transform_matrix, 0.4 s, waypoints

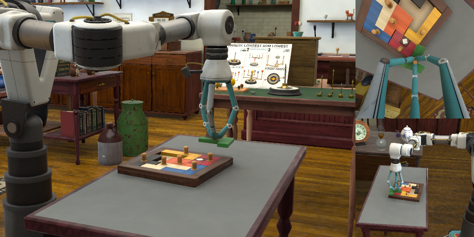R 600 -7 881, 0 0 -100, 10 100 0, 6, tips 0 -8 198, 9 5 199, -9 5 199. Base. Camera 872 -1248 1166, -29 94 -19, 96 29 0
matrix: -0.995 0.096 0.004 0.600 0.096 0.995 0.005 -0.007 -0.003 0.005 -1.000 0.881; gripper: 0.006; thumb: 0.000 -0.008 0.198; index: 0.009 0.005 0.199; middle: -0.009 0.005 0.199
base: 0.000 0.000 0.000

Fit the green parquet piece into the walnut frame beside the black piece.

matrix: -0.817 -0.577 -0.011 0.539 -0.577 0.817 0.011 -0.036 0.003 0.015 -1.000 0.881; gripper: 0.016; thumb: 0.000 0.009 0.192; index: -0.015 -0.007 0.188; middle: 0.015 -0.009 0.188
